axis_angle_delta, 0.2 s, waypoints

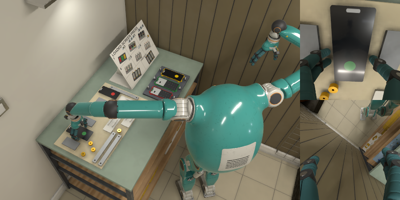R 267 -350 1153, 0 0 -100, 0 100 0, 126, tips 0 -75 146, 12 74 147, -12 74 147. L 244 770 822, -1 -1 -100, 77 -64 0, 80, tips 0 49 146, 12 -48 146, -12 -48 147. Base. Camera -711 571 2262, 60 -15 -79, -23 -97 0

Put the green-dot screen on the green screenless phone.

right position: 0.0 0.0 0.0
left position: 0.0 0.0 -0.2; rotation: -0.74 -0.65 -0.18 0.4; gripper: 6.0; thumb: 0.0 -0.5 0.0; index: 0.0 0.5 0.0; middle: 0.0 0.5 0.0
